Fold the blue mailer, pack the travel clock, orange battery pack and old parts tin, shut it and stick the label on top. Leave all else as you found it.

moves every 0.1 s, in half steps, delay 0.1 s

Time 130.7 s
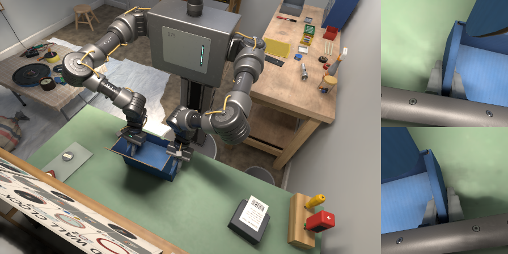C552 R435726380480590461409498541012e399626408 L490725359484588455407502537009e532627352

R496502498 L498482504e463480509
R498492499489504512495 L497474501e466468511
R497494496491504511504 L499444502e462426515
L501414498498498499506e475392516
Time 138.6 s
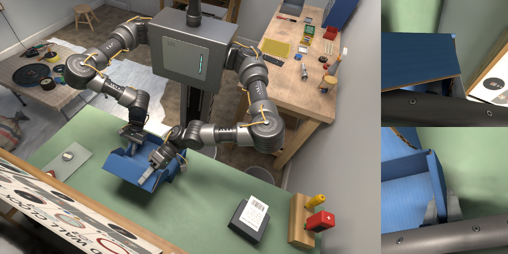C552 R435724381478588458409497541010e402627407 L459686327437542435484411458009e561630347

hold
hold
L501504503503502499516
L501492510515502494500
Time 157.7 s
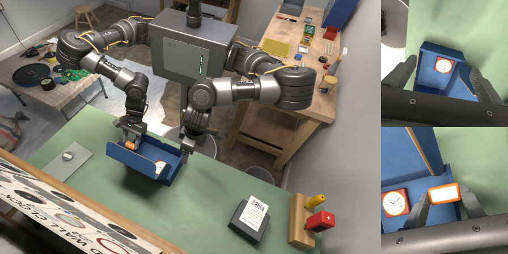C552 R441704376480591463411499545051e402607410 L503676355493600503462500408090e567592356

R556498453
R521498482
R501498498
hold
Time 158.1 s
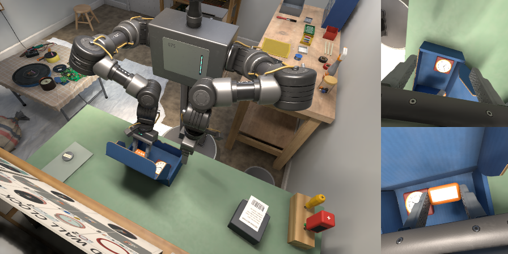C552 R451703368481591462411499545051e415608405 L503676355493600503462500408090e567592356

hold
R500500500
hold
R498498504
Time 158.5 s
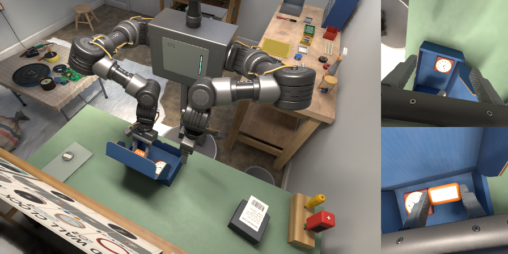C552 R451703368481591462411500545051e415608405 L503676355493600503462500408090e567592356

hold
hold
R499500502
hold
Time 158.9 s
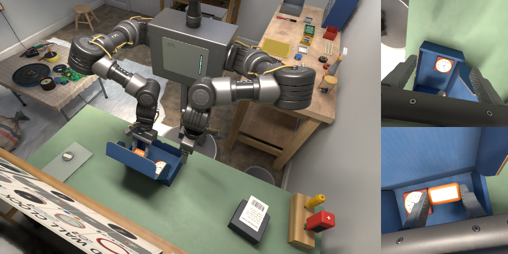C552 R450703368481591462411500545051e414608405 L503675355493600503462500408090e567592356

R500500500
R500514500
R500542500
R501566498500498500500
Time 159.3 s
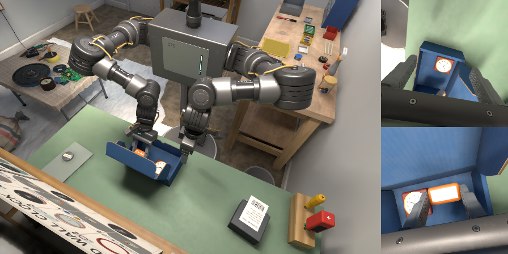C552 R450705368481591462411500545051e414609405 L503675355493600503462500408090e567592356

R499574497
R501574498
R500568500
R501556503
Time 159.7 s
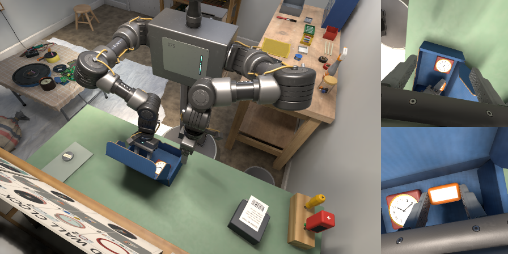C552 R450721368481591462410499544051e415621403 L503676355493600503462500408090e567592356

R499538502e504524497
R500520500
hold
hold
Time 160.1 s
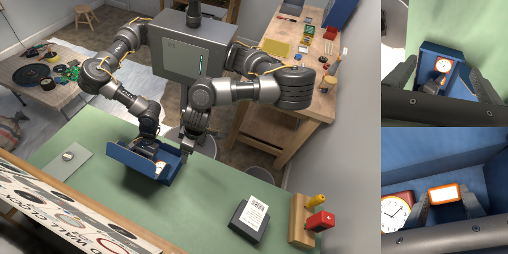C552 R450728368481591462410500544051e416627402 L503675355493600503462500408090e567592356

hold
R499500502
hold
R499500502
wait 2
R499500502500500500516
hold
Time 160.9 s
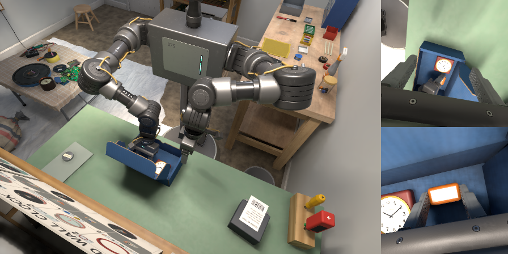C552 R450728368481591462410500544051e416627402 L503675355493600503462500408090e567592356

R500500500
hold
R500496500
R500464500
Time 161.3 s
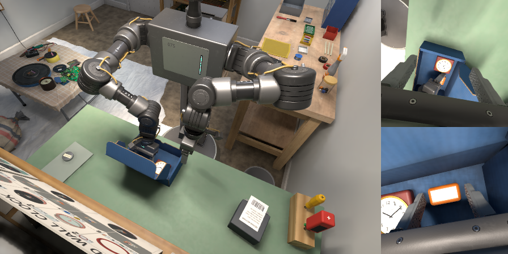C552 R450728368481591462410500544067e416627402 L503675355493600503462500408090e567592356

R500424500
R499394502
R492388510
R465410531512500495500
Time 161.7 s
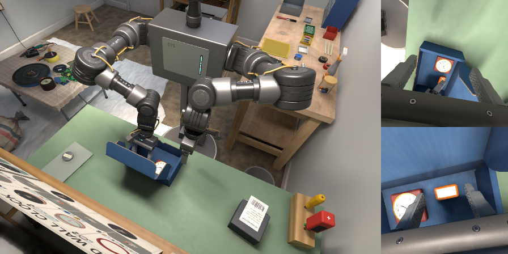C552 R450712368481590462410500544067e414617403 L503676355493600503462500408090e567592356

R431444555525500488500e404446554
R403478568531500485500
R388496566532500483523
R383506547522500489500
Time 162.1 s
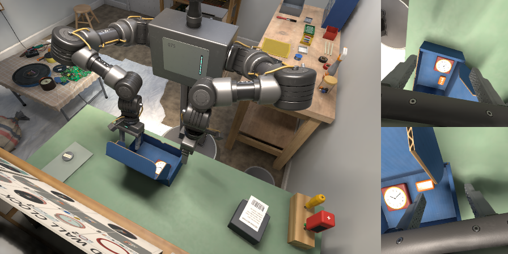C552 R435701379488597477410500544067e397606414 L503676355493600503462500408090e567592356

R374508526512500495500
R372510505e416508573
R371510490
R371508486
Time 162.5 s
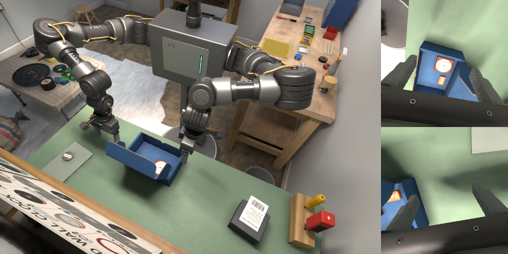C552 R410703384492598484410500544090e376608430 L503675355493600503462500408090e567592356

R369508485
R369508485
R371510486
R369508485e476512530
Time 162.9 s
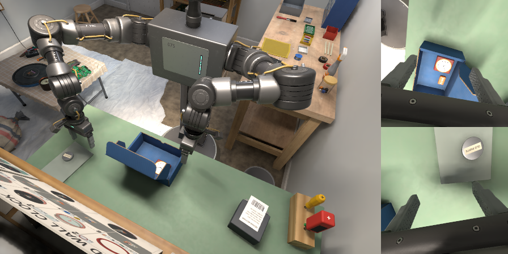C552 R382705381493599485410500544090e365611441 L503675355493600503462500408090e567592356

R376508484e488506518
R419504490e494506506
R466500495
hold
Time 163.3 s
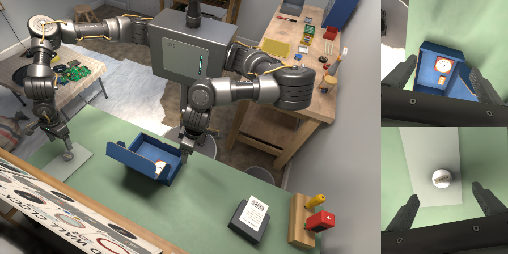C552 R362706379493599485410500544090e362614446 L502675355493600503462500408090e567592356

R503498499
hold
hold
hold
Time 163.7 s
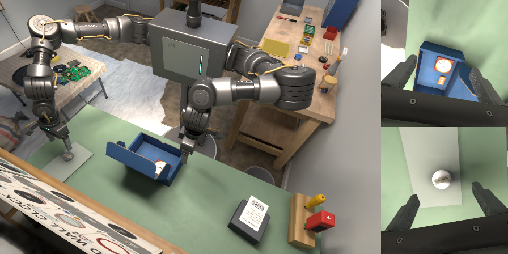C552 R362706379492598484410500544090e362614446 L503675355493600503462500408090e567591356

R503500499
hold
hold
hold
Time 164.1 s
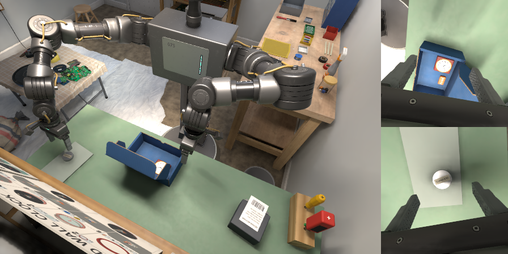C552 R362706379492598484410500544090e362614446 L503675355493600503462500408090e567591356

hold
R501534494500500500486
R503568486
R502586485
R499580490
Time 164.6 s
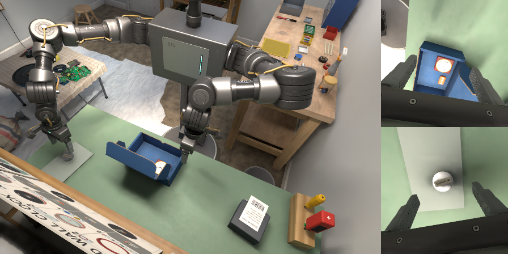C552 R362713377492598485410500544085e363618443 L503675356493600503462500408090e567591356

R500562496
R501538498
R500520500
R500510500
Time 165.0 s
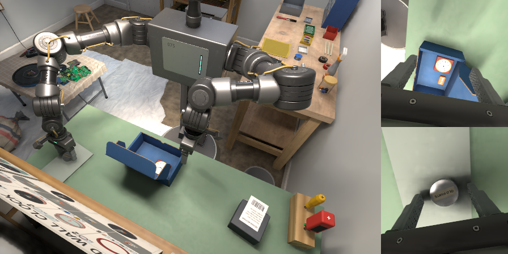C552 R362726376492599485410500544076e364627440 L502675355493600503462500408090e567591356

hold
hold
R500500500500500500466
hold
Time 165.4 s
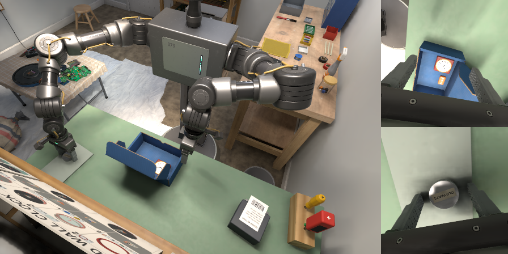C552 R362727376492598484410500544076e364628440 L503675355493600503462500408090e567591356

hold
hold
hold
hold
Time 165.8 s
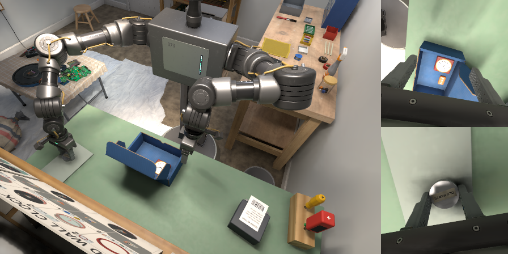C552 R362727376492598484410500544046e364628440 L503675355493600503462500408090e567591356

hold
R499500502500500500495
hold
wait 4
R501466503
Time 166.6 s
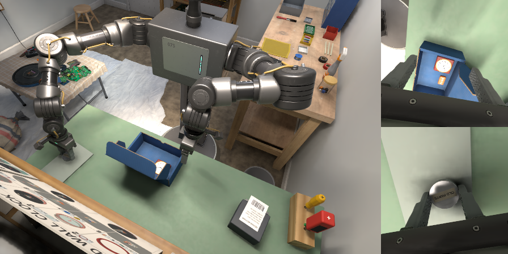C552 R362727376492598484410500544046e364628440 L503675355493600503462500408090e567591356

R503432504
R510404508e496434520
R524404515
R563428519
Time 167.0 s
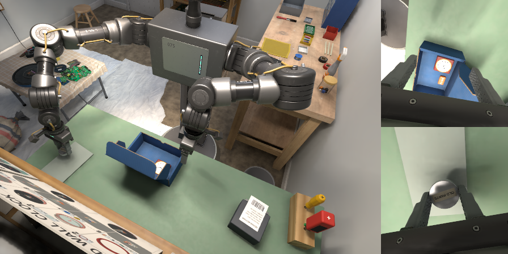C552 R363713377492598484410500544046e363620443 L502676355493600503462500408090e567592356

R602460518
R626484517
R633492516e530482462
R634494517
